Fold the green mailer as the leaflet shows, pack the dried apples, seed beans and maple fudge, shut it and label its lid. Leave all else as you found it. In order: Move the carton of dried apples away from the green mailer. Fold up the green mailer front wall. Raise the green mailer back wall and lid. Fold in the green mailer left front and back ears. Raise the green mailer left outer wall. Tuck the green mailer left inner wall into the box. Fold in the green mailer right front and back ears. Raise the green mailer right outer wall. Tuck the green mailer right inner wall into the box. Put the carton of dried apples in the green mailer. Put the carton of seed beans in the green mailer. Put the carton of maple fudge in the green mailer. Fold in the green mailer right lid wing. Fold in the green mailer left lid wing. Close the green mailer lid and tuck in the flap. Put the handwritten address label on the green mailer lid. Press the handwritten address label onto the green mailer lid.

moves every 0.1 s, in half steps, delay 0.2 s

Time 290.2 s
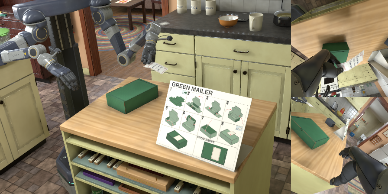C528 R387686642518598489584479450088t515495624i521598625m504598625r488599621l472599605e280654675 L487681686483505402512401493000t516458624i517447625m506455563r490457556l478458551e449700767

hold
hold
R540496508500494503500t500505500i500496500m500497500r500496500l500498501 L483500492502504504500
R583494513502488507500t500514500i500487500m500488500r500487500l501491504 L469502481505508506500
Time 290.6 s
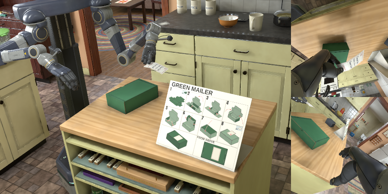C528 R387686642518598489584479450088t515495624i521598625m504598625r488599621l472599605e280654675 L487681687483505402512401493000t516458624i517447625m506455563r490457556l478458551e449700767

R602492515502484507500t500514500i500487500r500487500e595478412 L464504475507510508500
R599492515502484507500t500513500i500488500m500488500r500487500l501490503e600476425 L464504478507510508500
R597492519502486507500t500513500i500488500m500488500r500488500l500489501e601476437 L462500481505510506500
R597490519501486506500t500512500i500488500m500488500r500488500l500488500e606478448 L460500480504510508500
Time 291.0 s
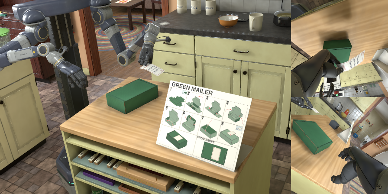C528 R402685644515599492588483457066t515506624i521587625m504588625r488588621l473592608e293652662 L482681683478507403516402489000t516458624i517447625m506455563r490457556l478458551e450700765

R595490517501484506500t500510500i500488500m500488500r500488500l500490499e607480459 L461502478506510509500
R596492516502484507500t500509500i500488500m500488500r500488500l500490500e606478468 L464502478507510508500
R597492514502486507500t500509500i500490500m500488500r500490500l500488500e608480477 L464502478505510506500
R599492515501486506500t500509500i500495500m500494500r500495500l500490500e608484487 L461502478507510508500
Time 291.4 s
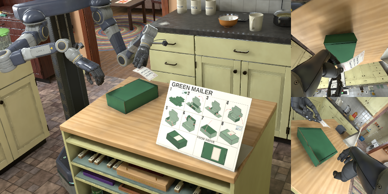C528 R423683647510599495594489467038t515521624i521572625m504574625r488573621l473577609e316647650 L473682678470510405521404484000t516458624i517447625m506455563r490457556l478458551e450699762

R596492516501484506500t500503500i500497500m500496500r500497500l500495500e604484496 L461500478507510508500
R595492517501486506500t500503500l500498500e602486505 L461502478504510508500
R593494516501486506500t500507498i500495499m500496499e603490513 L463504479504510508500
R587502514501486506500t500502500i500499500m500499500e595494520 L465506480505510506500
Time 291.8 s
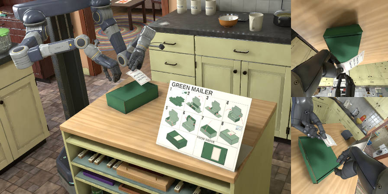C528 R447682650504600499598496479018t515530624i521563625m504563626r488563621l473565609e345641647 L464683672462513408525406476000t516458624i517447625m506455563r490457556l478458551e450697758

R565524510500490503500i500501500 L472512484504508505500
R541542506502494501500 L480518490502504504500
R518534503i500501500 L488514496502502501500
L493504500
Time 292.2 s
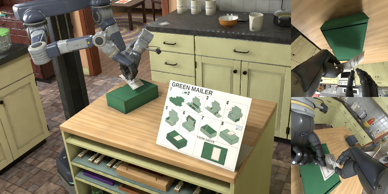C528 R463684653500600500599500488014t515533624i521561625m504561625r488563621l473565609e359641650 L458685668456513411528408472000t516458624i517447625m506455563r490457556l478458551e449696756

R497500500498500499500
hold
L499502502
R499512502 L499514502500504500500
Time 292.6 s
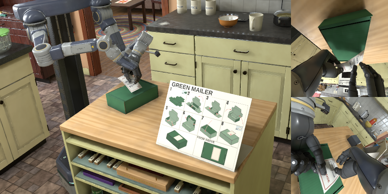C528 R466688653500600500599500489015t515532624i521562625m504562626r488563621l473565609e362643651 L456687667455514412528408471000t516458624i517447625m506455563r490457556l478458551e449697756

R498524503 L498528503500508500500
R498530503 L495532506500506500500
R499528502 L493530510500504500500
R499528502 L491526511
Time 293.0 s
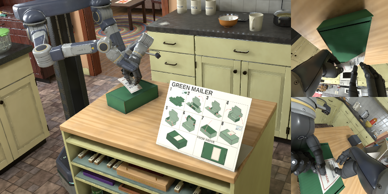C528 R466691653500600500599500489015t515532624i521562625m504562626r488563621l473565609e362645652 L456690667452514413527408470000t516458624i517447625m506455563r490457556l478458551e448697757

R498528503e500512503 L491524511
R496528502500498500500e499508502 L491518508
R497526500 L494510505
R499526502 L498506503
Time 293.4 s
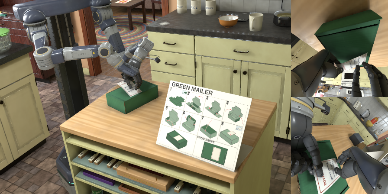C528 R466698653500600500599500489015t515532624i521562625m504562626r488563621l473565609e361649652 L454697669451514414527409470000t516458624i517447625m506455563r490457556l478458551e445700760

R499524504
R499514502
R496508502
Rm499502500
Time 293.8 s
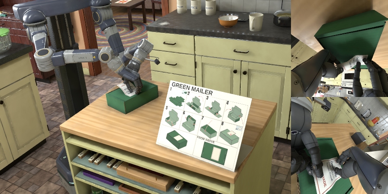C528 R466703653500600500599500490015t515532624i521562625m504561625r488563621l473565609e361651653 L454698670451514414527409470000t516458624i517447625m506455563r490457556l478458551e445700761

hold
Rm499503500
Rm500502501
Rt499499500i500501501 Lt501495498i500505498
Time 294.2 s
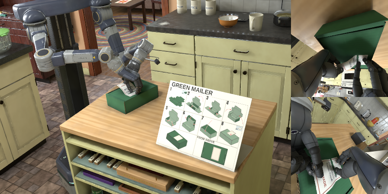C528 R466703653501600500599499490015t515532624i521562625m504562625r488563621l473565609e361651653 L454698670451514414527409470000t516458624i517447625m506455563r490457556l478458551e445700760

Lt499500500i500501500
Lt500502500i500498500
Lt500503500i500497500
Lt501504500i500496500
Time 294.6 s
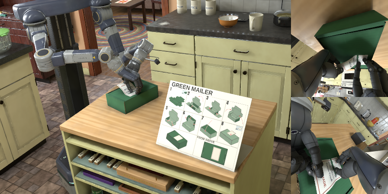C528 R466703653501600500599499490016t515531624i521561625m504562625r488563621l473565609e361651653 L454698670451514414527409470000t515458624i516447625m506455563r490457556l478458551e445700760

Rt501501500 Lt500507500i499494500m500500502r500501502l500501501
Li499493500m500499504r500503503l501503503
Ri500502500 Li498493500m500500505r500501505l500501504
Lm500502508r500501504l500501503
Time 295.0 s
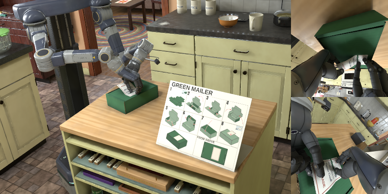C528 R466703653501600500599499490016t515531624i521561625m504562625r488563621l473565609e361651653 L454698670451514414527409470000t516463624i517443625m506455563r490457556l478458551e445700760

Li499497501m500502505l501501506
Rm501501501 Lm500501504r500500502
L497498500m500500502r500500502
Ri500502501 Lm500500502r500500502
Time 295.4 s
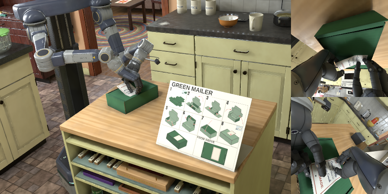C528 R466703653501600500599499490015t515532624i521562625m504562625r488563621l473565609e361651653 L454698670451514414527409470005t515466624i515436625m506457571r490459561l478461556e445700760

Rt500499500 Li499500500r500500502
L496500502i500501500r500500502
Ri501503501 L494500505r500500502
Rm499501502 L491500508i500502500
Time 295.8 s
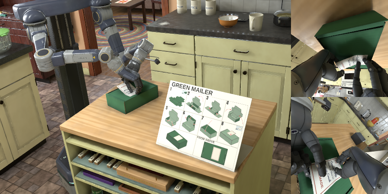C528 R466703653501600500599499490015t515532624i521561625m505562625r488563621l473565609e361651653 L454698670451514414527409470005t515467624i515436626m506457573r490459564l479461559e445700760

L491500508i500503500
Rt500501500 L493500510
Ri500502500 L491500511m500500501
Rm500502501 L489500511
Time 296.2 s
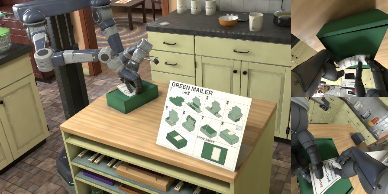C528 R466703654501600500599499490016t515531624i522562626m504562626r488563621l473565609e361651653 L452698671451514414527408470005t515467624i515438626m506457574r490459566l479461559e444701762

L489500511
Ri499501500 L487500513
L487500513
Ri499500500m500503501 L485496519500498500500
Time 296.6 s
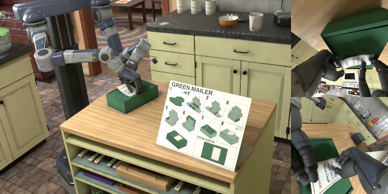C528 R466703654501600500599499490016t515532624i522563625m504561625r488563621l473565609e361651653 L450698673451514414527408470004t515467624i515439626m506457574r490459566l479461559e442702763

L484486528500494500500
L495480536500486500500
Ri500499500 L513476543500474500500
L526476545500468500500
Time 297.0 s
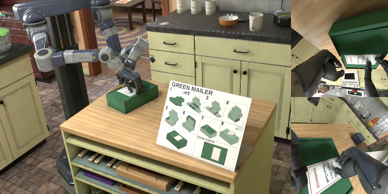C528 R466703654501600500599499490016t515532624i521563625m504562625r488563621l473565609e361651653 L448697678453514413527408471004t515467624i515439626m506457575r490459566l479461559e439704766

L530474546500466500500
L529474545500464500500
Ri500498500 L529474545500464500500
L522480534500474500500
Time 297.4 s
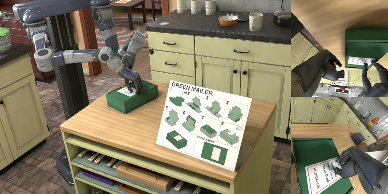C528 R466703654501600500599499490016t515532624i521564625m504562625r488563621l473565609e361651653 L453692687473514405533408477004t515467624i515439626m506457575r490459566l479461559e434707772

L509492517500488500500
Ri500497500
hold
hold
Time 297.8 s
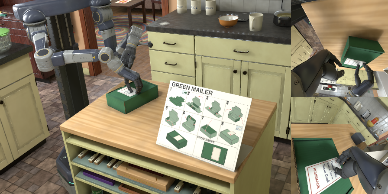C528 R466703654501600500599499490016t515532624i521563626m504562625r488563621l473565609e361651653 L458688694492514401537409484004t515467624i515439626m506457575r490459566l479461559e431708775

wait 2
L497498498
hold
Ri500498499
hold
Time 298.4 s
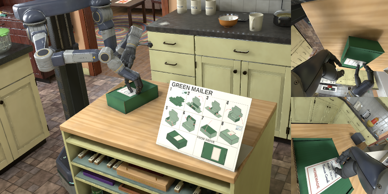C528 R466703654501600500599499490016t515532624i521562626m504563626r488563621l473565609e361651653 L458688693492514401537408484004t515467624i515439626m506457575r490459566l479461559e431708775

Ri500497499
hold
R492506504i501500500
R479498517t500499500i500502500
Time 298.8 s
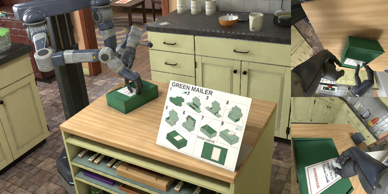C528 R466703654501600500599499490015t515532624i521560625m504563625r488563621l473565609e361651653 L458688693492514401537408484004t515467624i515439626m506457575r490459566l479461559e431708775

R467490530m500500501
R463494535
R468502531m500498499
R483510519500500500500
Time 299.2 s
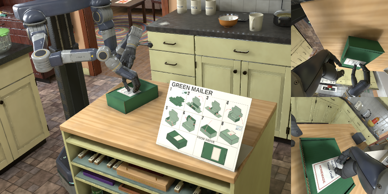C528 R462702657500600500599500490017t515531624i521562625m504564626r488563621l473565609e358651652 L458688693492514401537409484004t515467624i515439626m506457575r490459566l479461559e431708775

R494512508e498498499
R495504506e498496499
R486496512e492496497
R475492526t500501500i500501500
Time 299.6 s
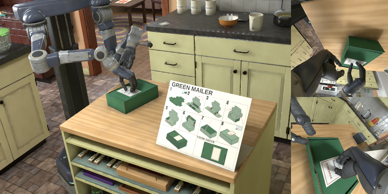C528 R459703661501600500599499489016t515531624i521562625m504562625r488563621l473565609e355652651 L458688693492514401537408484004t515467624i515439626m506457575r490459566l479461559e431708775

R467490533
R471498528
R483510519
R493512510t500499500
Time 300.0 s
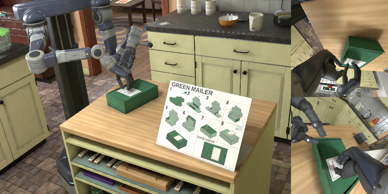C528 R453702666500600500599500489016t515532624i521562625m504562625r488563621l473565609e351651650 L458688693492514401537408484004t515467624i515439626m506457575r490459566l479461559e431708775

hold
R499486502
R496466502i500500501
R498448503e502472494
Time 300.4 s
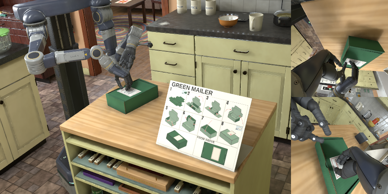C528 R452703667500600500599500489016t515531624i521562625m504562625r488563621l473565609e350652650 L458688693492514401537408484004t515467624i515439626m506457575r490459566l479461559e431708775

R498446503e502468494
R498464503
hold
hold
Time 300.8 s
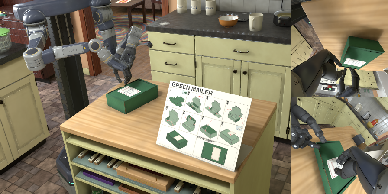C528 R452693668500600500599500490016t515531624i521563626m504562625r488563621l473565609e350646648 L458688693492514401537408484004t515467624i515439626m506457575r490459566l479461559e431708775

hold
hold
R461484482t500496500i500504499m500504500r500504500l500504500 L512494514500496500500t500504500i500496500
R422470460t500487500i500512499m500513500r500511500l500512500 L526490525500490500500t500513500i500488500
R403464449t500480500i500520500m500517500r500515500l499519500e403490491 L531488529500488500500t500521500i500480500
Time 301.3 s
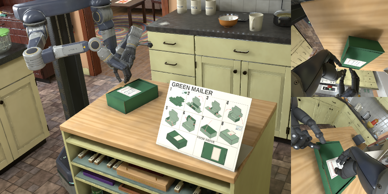C528 R451693668500600500599500490017t515531624i521563626m504562625r488563621l473565609e350646648 L459688693492514401537409484004t515467624i515439626m506457575r490459566l479461559e431708775

R402464450t500481500i500519500m500518500r500519500l500516500e401484497 L531486529500488500500t500521500i500480500
R405464453m500512500 L534486528500488500500
R408464452t500495500l501503500 L535488530500488500500
R408466452i500501500l500503500 L535490530500488500500
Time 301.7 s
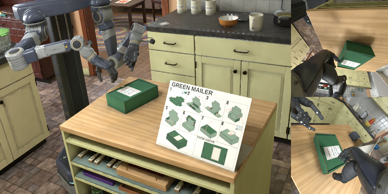C528 R431685657501600500599499490057t515511624i521583625m504582625r488582622l472584610e330645647 L466685699501514401538409487036t515488624i515418626m506457575r490459566l479461559e432707775

R413468456e421492520 L532488527500490500500
R445480476e455490513 L518492516500494500500
R480492493e489498504 L505498506
hold
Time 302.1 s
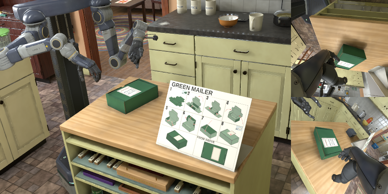C528 R412678647501600500599499489063t515508624i521585625m504586625r488586621l472588609e311644651 L474683705509514401539409490041t515492624i515415626m506457575r490459566l479461559e434707775

hold
hold
hold
L498498503
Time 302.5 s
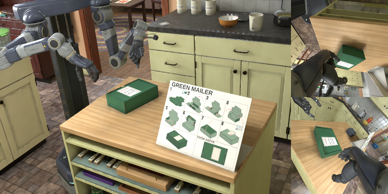C528 R411678647500600500599500490063t515508624i521585625m504586625r488586621l472588609e309644651 L474683705509514401540409490041t515492624i515415626m506457575r490459566l479461559e434707775

R500498503 L499498504
hold
hold
hold
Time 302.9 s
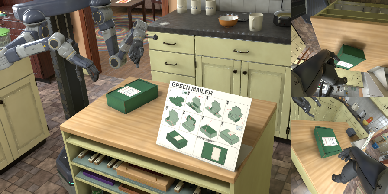C528 R411678647500600500599500490063t515508624i521585625m504586625r488586621l472588609e309644651 L474683705509514401540409490041t515492624i515415626m506457575r490459566l479461559e434707775

hold
hold
hold
hold
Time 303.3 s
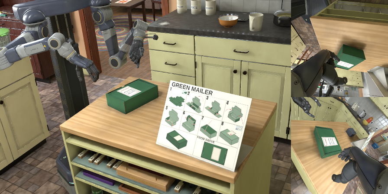C528 R411678647500600500599500490063t515508624i521585625m504586625r488586621l472588609e309644651 L474683705509514401539409490041t515492624i515415626m506457575r490459566l479461559e434707775

hold
hold
hold
hold
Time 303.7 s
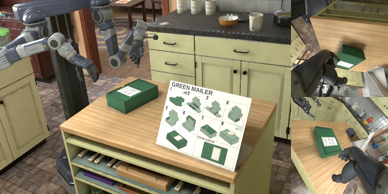C528 R411678647500600500599500490063t515508624i521585625m504586625r488586621l472588609e309644651 L474683705509514401539409490041t515492624i515415626m506457575r490459566l479461559e434707775

done
